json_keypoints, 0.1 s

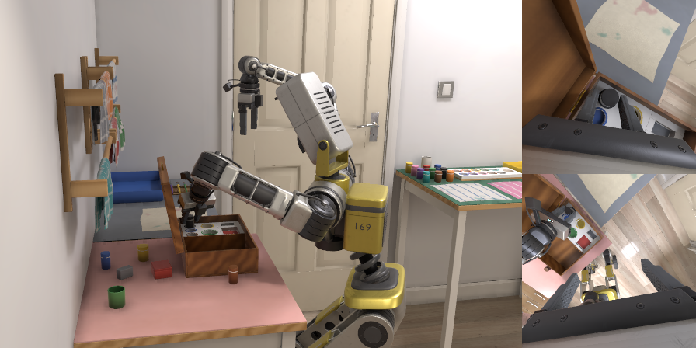R 357 -189 377, 0 0 -100, 0 -100 0, 110. L 515 -51 83, 42 -40 -82, -69 -73 0, 35. Base. Camera -196 1631 716, 26 -93 -25, -96 -27 2
{"right": {"points": [356.7, -189.1, 496.7, 356.7, -124.1, 376.7, 356.7, -254.1, 376.7]}, "left": {"points": [465.0, -2.5, 180.6, 496.0, -70.8, 82.8, 534.1, -30.6, 82.6]}, "base": [0.0, 0.0, 0.000]}

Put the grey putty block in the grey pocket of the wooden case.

{"right": {"points": [356.5, -189.0, 496.8, 356.5, -124.1, 376.8, 356.5, -254.1, 376.9]}, "left": {"points": [460.5, 1.5, 194.6, 491.4, -66.7, 96.8, 529.6, -26.5, 96.6]}, "base": [-0.1, 0.0, 0.000]}
